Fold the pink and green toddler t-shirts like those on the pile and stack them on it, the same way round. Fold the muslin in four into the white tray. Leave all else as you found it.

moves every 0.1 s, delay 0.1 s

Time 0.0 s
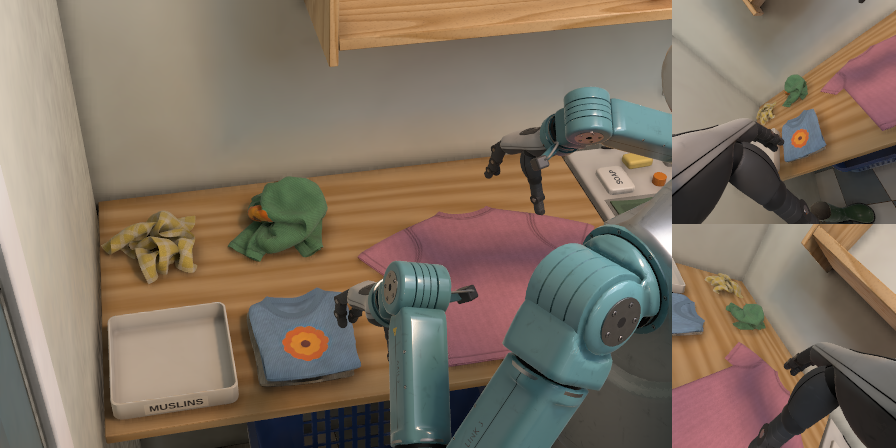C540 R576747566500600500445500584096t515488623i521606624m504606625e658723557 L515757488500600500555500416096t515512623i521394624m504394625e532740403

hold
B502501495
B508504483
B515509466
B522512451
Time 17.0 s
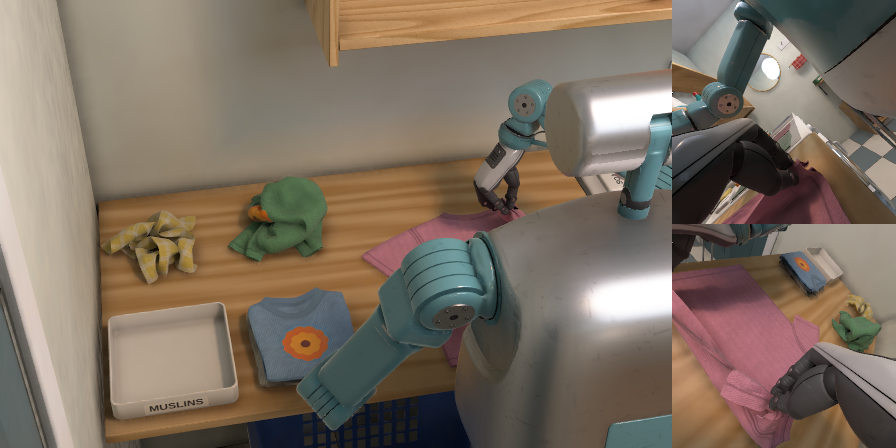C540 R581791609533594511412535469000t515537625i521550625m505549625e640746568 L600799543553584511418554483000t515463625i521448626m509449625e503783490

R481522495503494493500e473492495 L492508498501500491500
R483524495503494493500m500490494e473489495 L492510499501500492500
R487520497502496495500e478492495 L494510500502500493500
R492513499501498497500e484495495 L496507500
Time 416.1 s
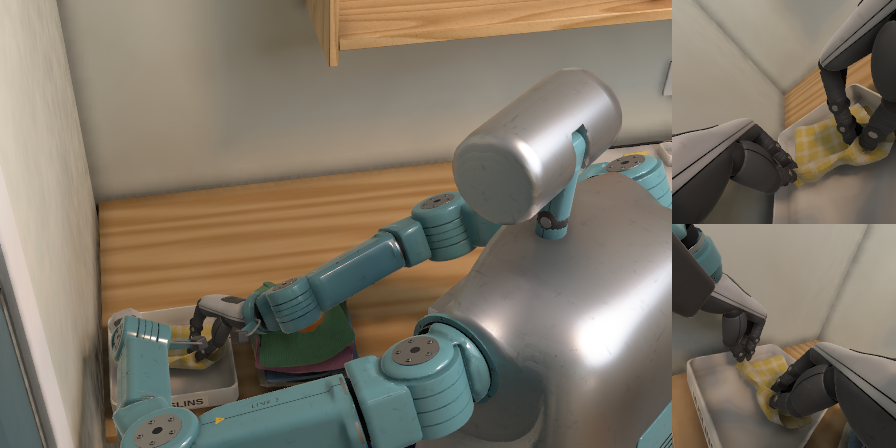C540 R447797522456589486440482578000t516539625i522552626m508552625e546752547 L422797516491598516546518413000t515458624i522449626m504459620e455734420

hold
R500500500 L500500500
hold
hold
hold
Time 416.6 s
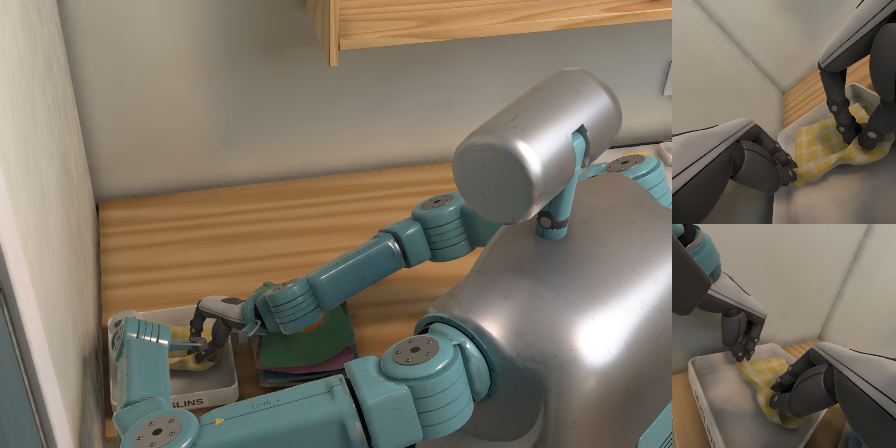C540 R447797521456589486440482578000t516539625i522552626m508552625e546752547 L422797516492598515546518413000t515458624i522449626m504459621e455733420

R501501498499500499500 L500501498499500499500
R501503495498500499500 L501503495498500499500
R502504492498500499500 L501505492498500499500
R502505491498500498500 L502506491497500498500
R502506490497500498500 L502506490497500498500
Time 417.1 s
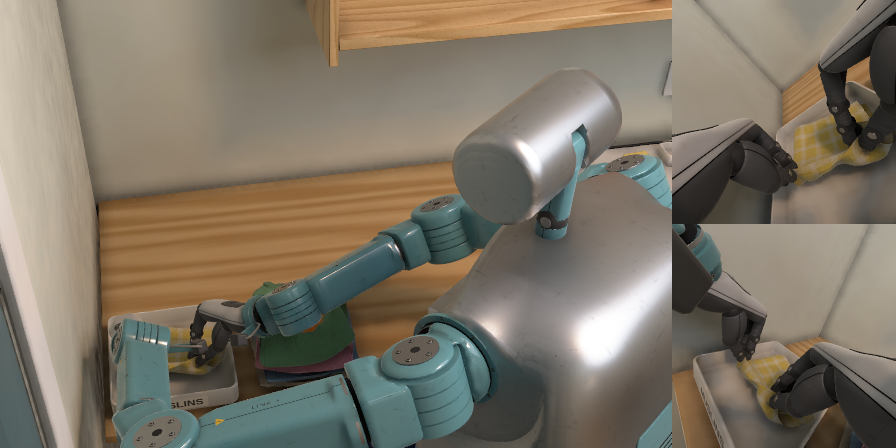C540 R447798519457589484439485578000t516539625i522552626m508552625e546752546 L423798514493599514546515413000t515458624i522449626m504459621e455733419

R503506490497500498500 L502506490497500499500
R503506490497500498500 L502507490497500499500
R502506491498500498500 L502506491497500498500
R502505493498500498500 L501505492497500498500
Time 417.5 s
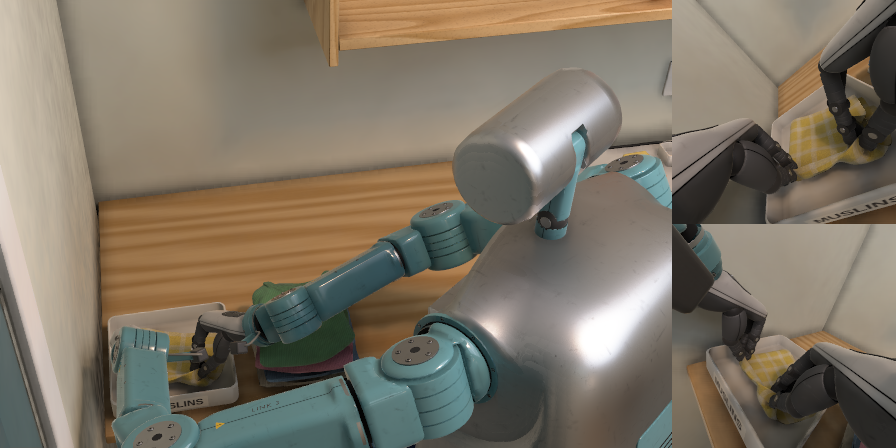C540 R449800515460589480439490579000t516539625i522552626m508552625e546754543 L424800510495599509547510412000t515458624i522449626m504459621e456733417

R502504494498500498500 L501504494
R501502496
hold
hold
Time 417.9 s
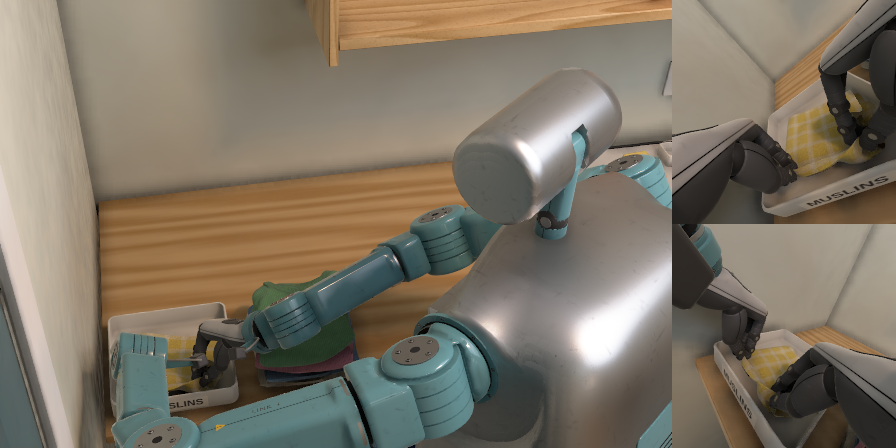C540 R449802512462590478439493579000t516539625i522552626m508552625e545754541 L425802507497600507547507412000t515458624i522449626m504459621e456733416

hold
Rt503531485i496478490m497490495 Lt504473487i497522489m501500500
Rt501516493i498492495m497498497 Lt502488494i499505497m500491502
Rt500497499i499507499m498510500 Lt501507500i499492500m499481505
Rt500490499i499513499m500513500 Lt500514501i499487500m499483504
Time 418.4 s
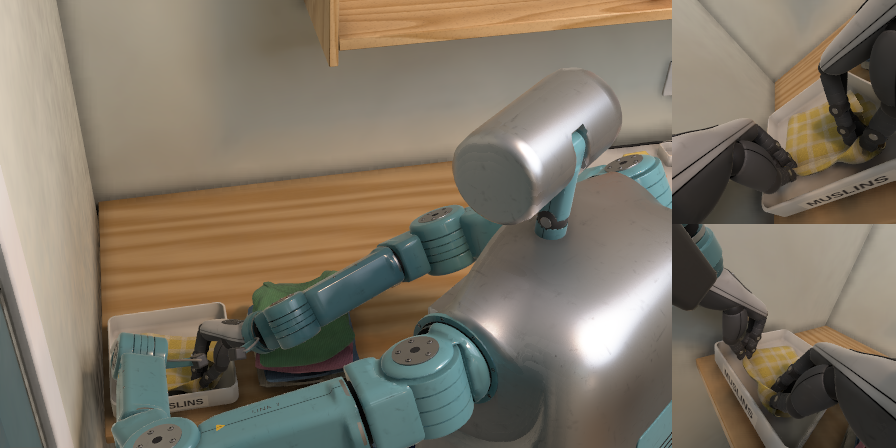C540 R449802512462590478439493579000t515539624i522553626m504553625e545754541 L425802507497600507547507412000t515457623i522447626m505455621e456733416

Rt499487501i499513499m500512501 Lt500517502i499487499m500488503
Ri500509500m500506501 Lt500510501i500491499m500491501
Rt500497500i500502500 Li500497500
Lt500500501
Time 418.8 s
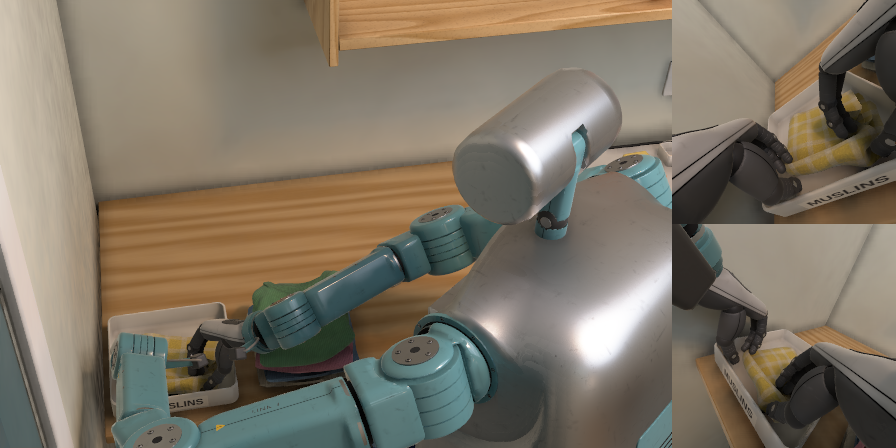C540 R449802512462590478439493579024t515528624i521567625m504566626e545754541 L424802507497600507547507412022t515472624i521434625m504437625e456733416

R500501500m500499500 L500501500t500499500i500501500
Lt500499500
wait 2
R500501500 L500501500
hold
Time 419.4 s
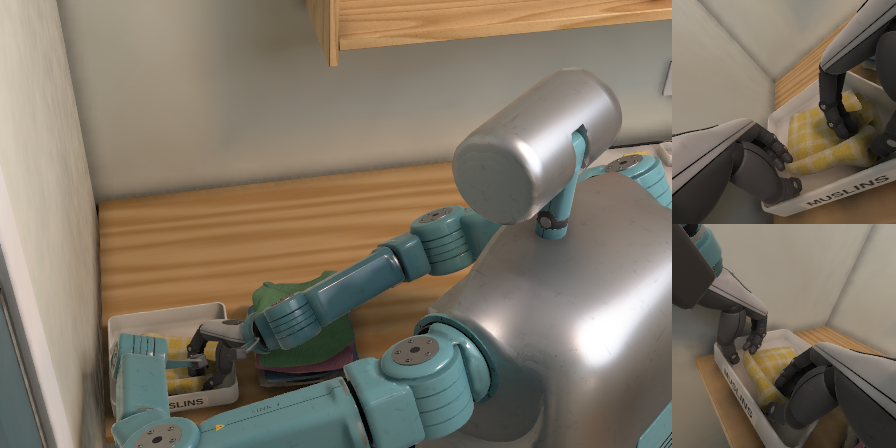C540 R449802512462590478439493579022t515528624i521566625m504565626e545754541 L424802507497600507547507412022t515472624i521434625m504435625e456733416

R500498499 L500498499
R500494497e498495503 L501494497
R501488495 L501488495e499491494
R501482494 L501483494
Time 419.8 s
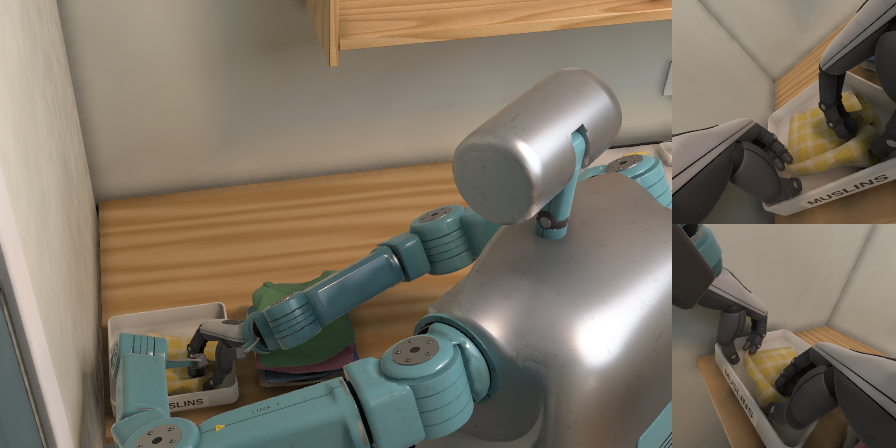C540 R449802512462590478439493579022t515528624i521566625m504565626e545753542 L425801506497600507547507412022t515472624i521434625m504435625e456732416

R501479495 L501479495
R501478497e497489505 L501478497
R500478500e495484508 L500478499
R500479501e495483508 L500478501
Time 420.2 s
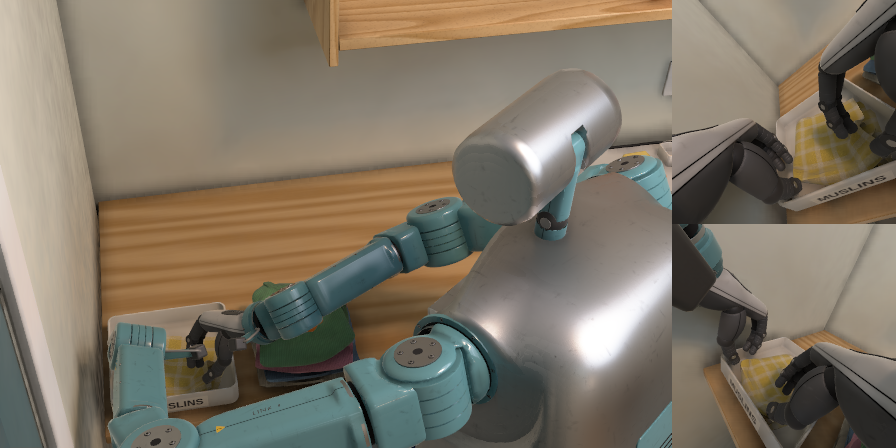C540 R450793510462590478439493579022t515528624i521566625m504565626e543750543 L425793504497600507547507412022t515472624i521434625m504435625e456728412

R500479500e496486507 L500478501
R500478500e496486506 L500478501
R500480501e496485506 L500480501
R499484502e497485505 L499484501
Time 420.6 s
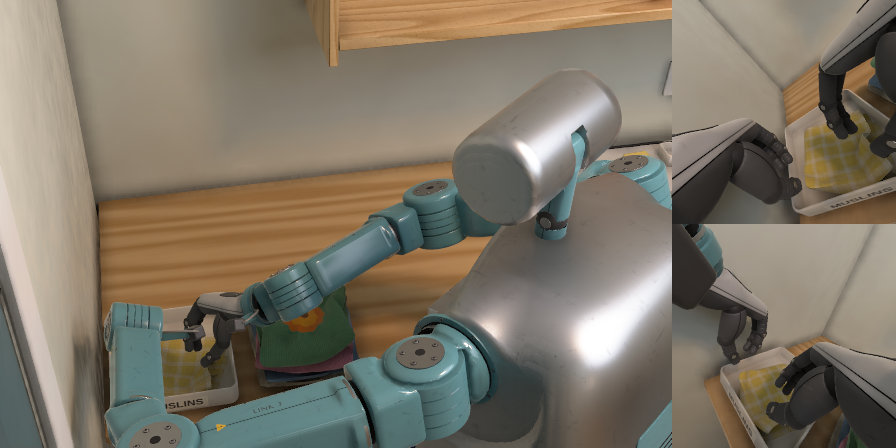C540 R450784510462590478439493579022t515528624i521566625m504565626e541744546 L425784505497600507547507412022t515472624i521434625m504435625e456725411

R499490501e498489503 L499490500
L500496500
R500499500
hold
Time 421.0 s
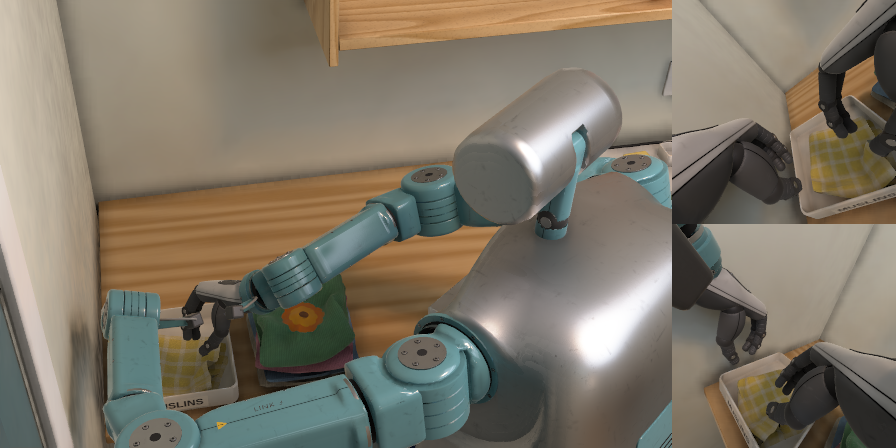C540 R450779510462590478439493579022t515528624i521566625m504565626e540739548 L425779505497600507547507412022t515472624i521434625m504435625e456723411

hold
hold
hold
R500500501 L500500501
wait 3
Rt511480501i500512501m500492500
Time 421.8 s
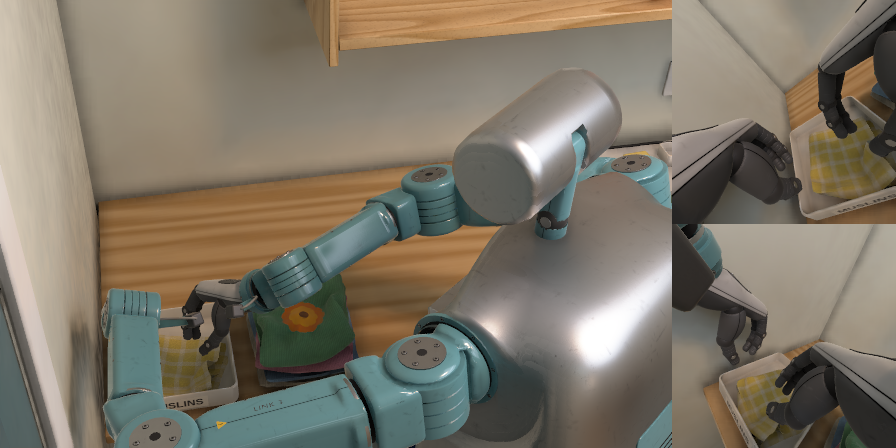C540 R450779511462590478439493579022t515528624i521566625m504565626e540739548 L425779505497600507547507412022t515472624i521434625m504435625e456723411

Rt511473502i499517502
Rt510473500i500517501
Rt510473496i501517500
Rt510476493i502517498
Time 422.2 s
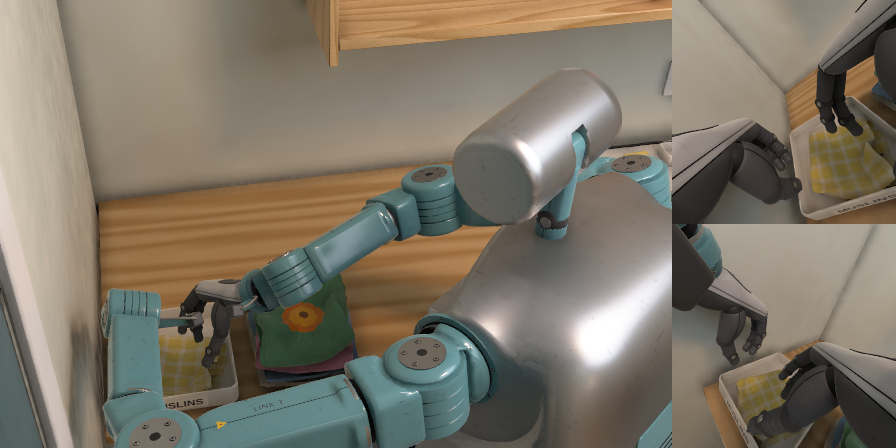C540 R450779511462590478439493579055t527500625i521584627m504557626e540739548 L425779505497600507547507412022t515472624i521434625m504435625e456723411

Rt511479491i502517497
Rt511482490i502517496
Rt508486491i502517495
Rt509492493i501516494
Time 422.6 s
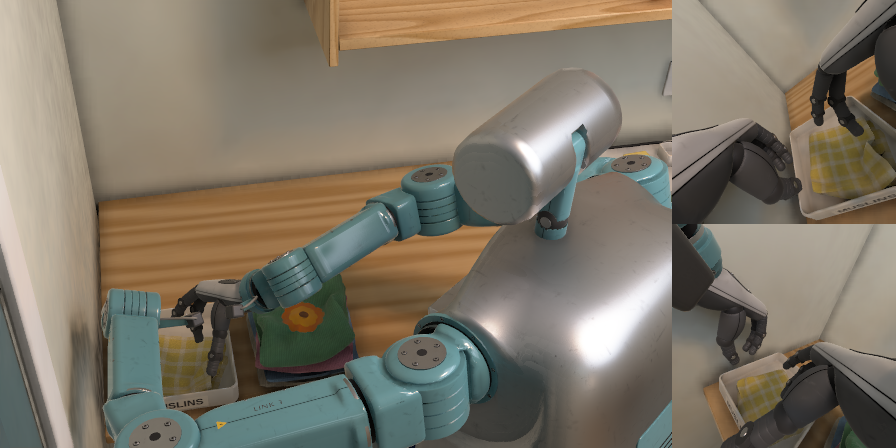C540 R450779511462590478439493579092t542475616i523607623m504557626e540739548 L425779505497600507547507412022t515472624i521434625m504435625e456723411

Rt513495493i501513494
Rt514498494i501509495
Rt514499493i501506496
R501501500t514497491i500506496
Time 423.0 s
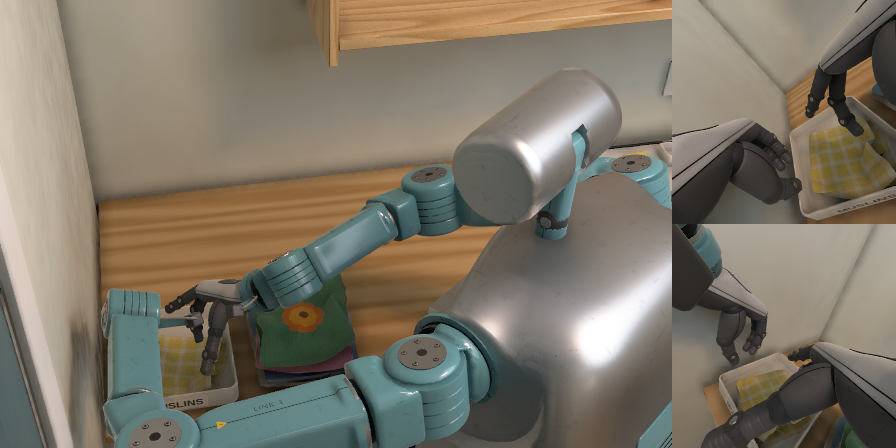C540 R450779511462590478439493579096t557474610i525623616m504557626e540739548 L425779505497600507547507412022t515472624i521434625m504435625e456723411

R503505500501500501500t512497491i500506495
R507510501t511499493i500506496
R509516501502500502500t511500492i501506495
R510521500503499503500t512500490i501506495
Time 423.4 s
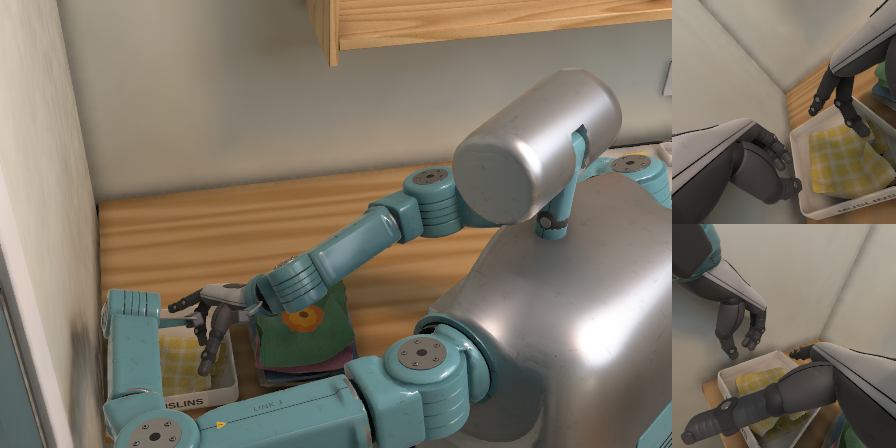C540 R452782511461590479439491579096t574475602i525627613m504557626e541741549 L425779505497600507547507412022t515472624i521434625m504435625e456723411

R510523500504500503500t511498488i501506495
R508524500504500502500t511501490i501506495
R504524500503500502500t508502493i500506495e507519495
R502524500502500502500t508502493i500506495e507520493
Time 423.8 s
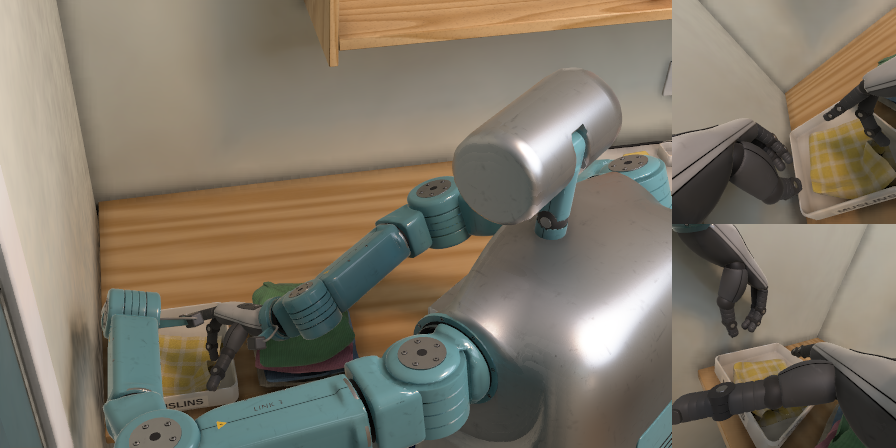C540 R455792511457589484439485578096t589475589i526632609m504557626e544746549 L425779505497600507547507412022t515472624i521434625m504435625e456723411

R500524500t509503491i500506495e507519491
R498523499t508502491i501505494e507518489
R497519499t508502489i501505494
R498514499t509503488i501505494
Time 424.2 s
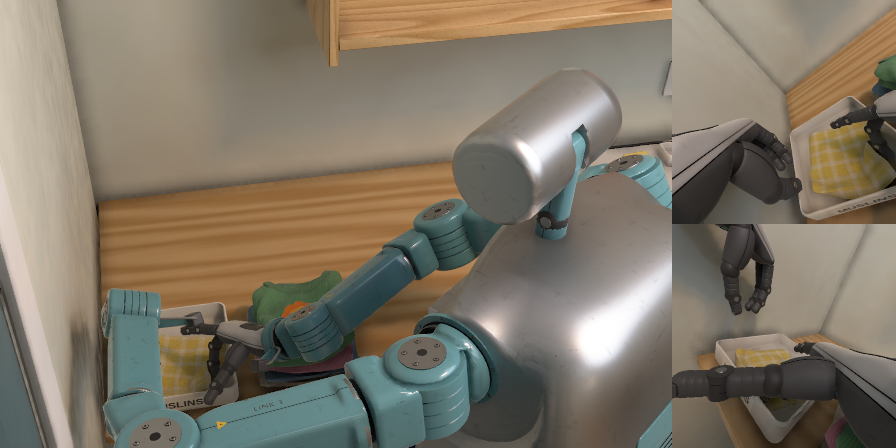C540 R455802511456589485439483578096t600480579i526639602m504557626e547755546 L425779505497600507547507412022t515472624i521434625m504435625e456723411

R499508500t508503489
Rt506502489
Rt506500484i500501499
Rt507501483
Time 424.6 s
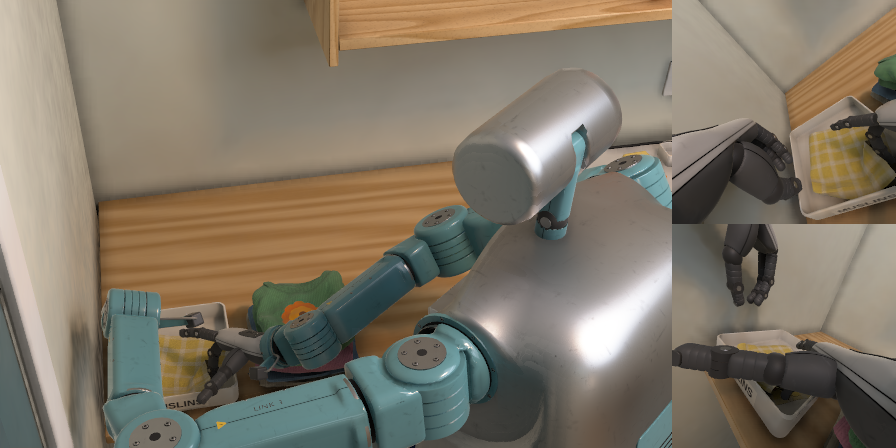C540 R454805511456589485440483578096t610488567i527643597m504557626e548757544 L425779505497600507547507412022t515472624i521434625m504435625e456723411

Rt506505486
R498500500502501497500t504504488
R497501500503501493500t503502486
R497501498504501491500
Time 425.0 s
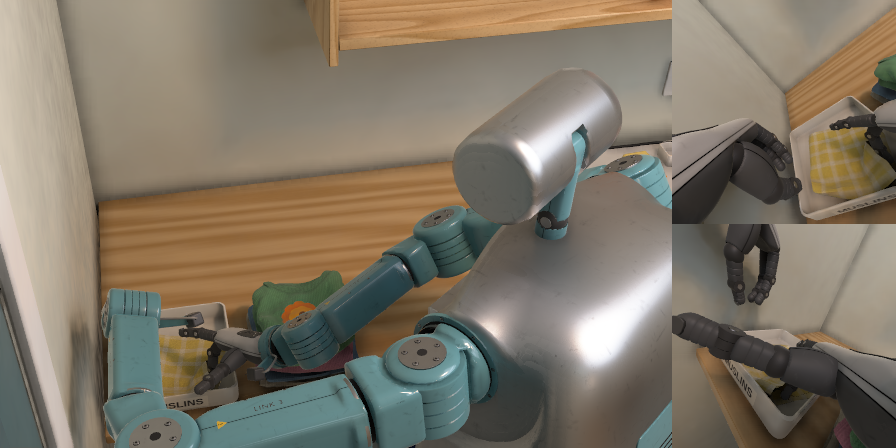C540 R454805511458590487440483578092t618493549i527644597m504557626e547756543 L425779505497600507547507412022t515472624i521434625m504435625e456723411

R498501499504501490500t502502494
R497501499504502491500t502502495
R497501500504502492500t502503493
R498500501t501503490
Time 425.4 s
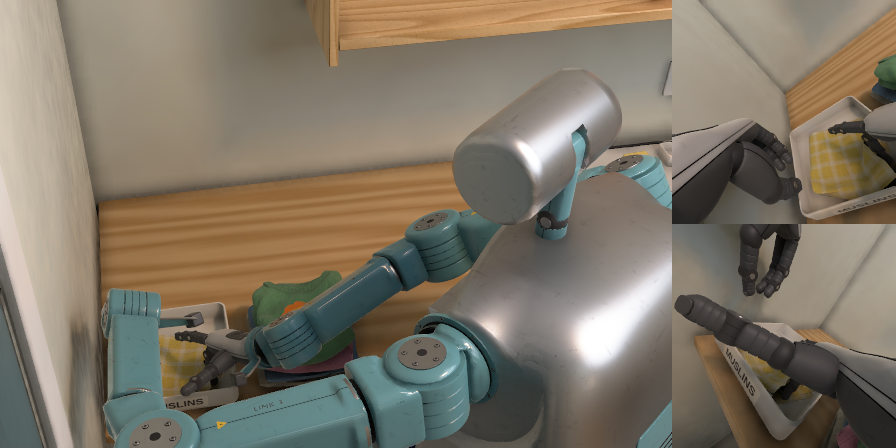C540 R453806511471595493439487578086t621500541i527643597m504557626e543753536 L425779505497600507547507412022t515472624i521434625m504435625e456723411

R499500503
R500501504500500500500
R500501504
R499501504
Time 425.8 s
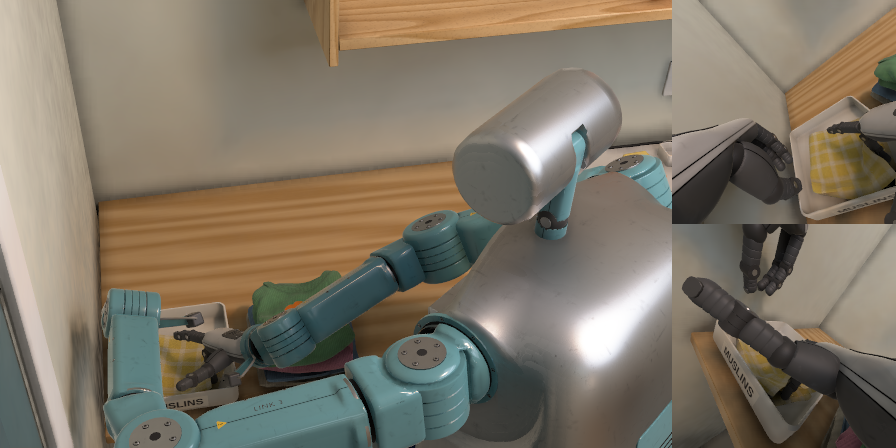C540 R453806512473596495439488578084t622501531i527643597m504557625e542751534 L425779505497600507547507412022t515472624i521434625m504435625e456723411

R499501504
R500500503
Rm499502501
hold
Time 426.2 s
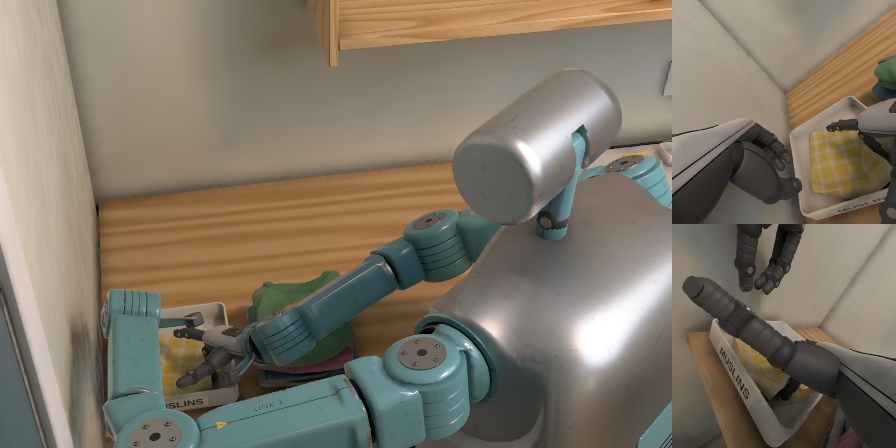C540 R453806514473596495439488578084t622501531i527643597m504556625e542752535 L425779505497600507547507412022t515472624i521434625m504435625e456723411

Rm500501500
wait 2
R499501501
hold
R499501503
R499501504 L500500500
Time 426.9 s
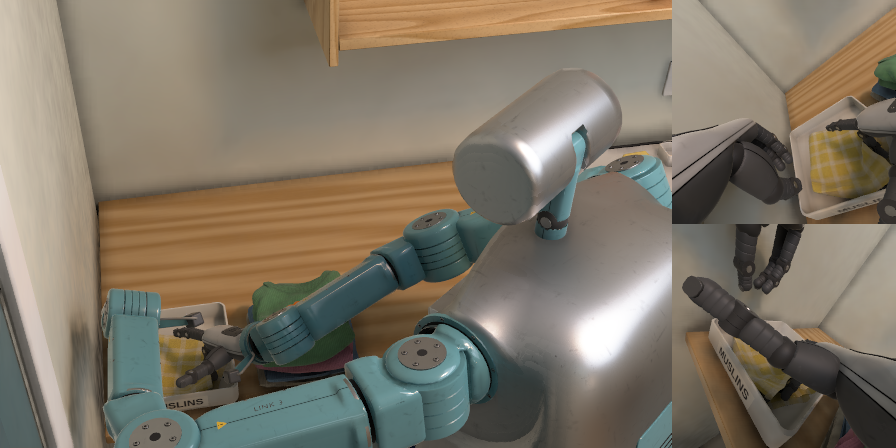C540 R453806514473596495439488578084t622501531i527643597m504556624e542752535 L425779505497600507547507412022t515472624i521434625m504435625e456723411

R499501505
R500501505
R500500505m500504502
R499500505m499506503
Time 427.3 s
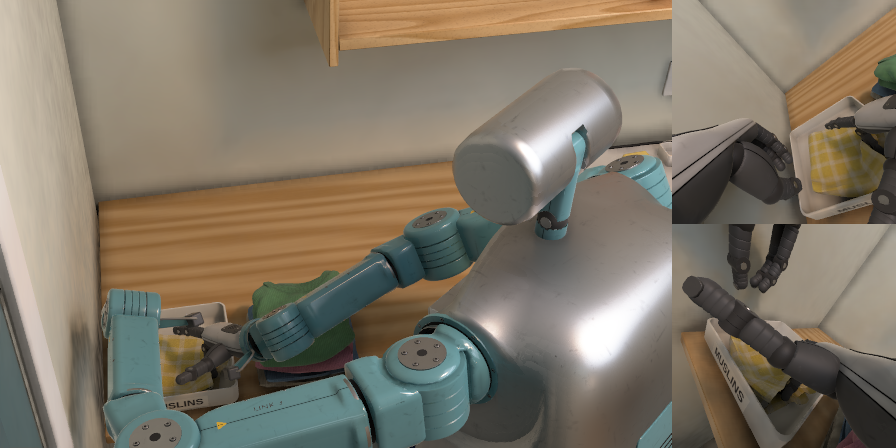C540 R452806515473596495439488578083t622501531i527643597m504555624e542752536 L425779505497600507547507412022t515472624i521434625m504435625e456723411

R499501504m499504502
R499501504
R500501505m500503502 L500500500
R500501504
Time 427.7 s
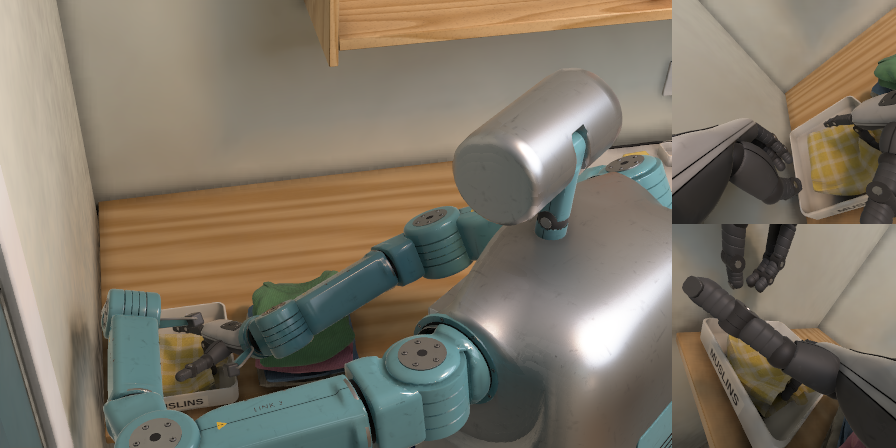C540 R452806517473596495439488578084t622501531i527643597m504556625e543751537 L425779505497600507547507412022t515472624i521434625m504435625e456723411

R500501502m501504502
Rm501505503
Rm501507503
Rm500507503
Rm498508502 L500501501t500503500i500497500m500497500
R500499501m497508502 L500503504499502500500t500509500i500492500m500492500
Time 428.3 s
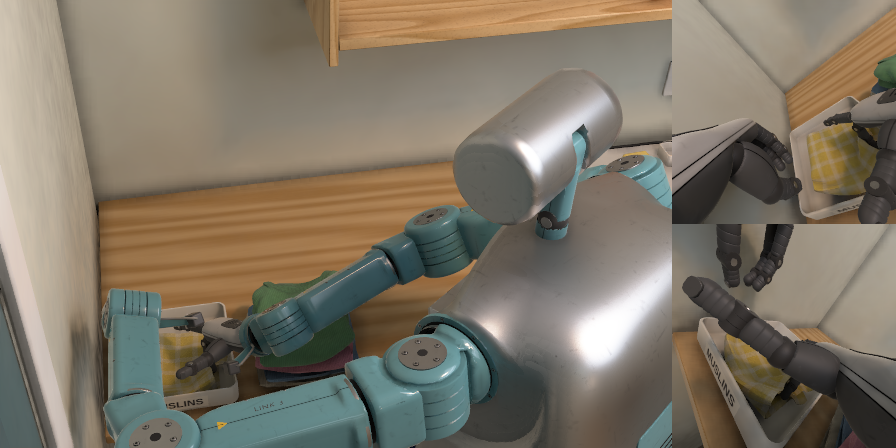C540 R452806518473596495439488578084t622501531i527643597m505557626e543751538 L425779505497600507547507412022t515472624i521434625m504435625e456723411

R502496501501500499500m497507502 L501506509499504500500t500512500i500489500m500489500
R504492500m499500500 L502510514499506499500t500509500
R504490499502500499500m501495498 L504514518499509499500
R504491500502500499500m502494498 L504517518499510500500
